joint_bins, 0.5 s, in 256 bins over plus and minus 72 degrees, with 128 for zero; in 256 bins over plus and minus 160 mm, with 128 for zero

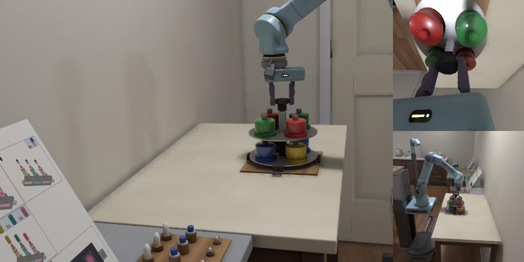R joints 29 17 10 107 -21 65 41, 477 -153 1034, 0 1 -100, 97 25 0, 38. Torso joints 488. Base. Camera 265 1160 1287, 31 -92 -24, -95 -30 -6

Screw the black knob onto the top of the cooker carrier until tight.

119 128 111 128 134 127 223 101 128 128 128 128
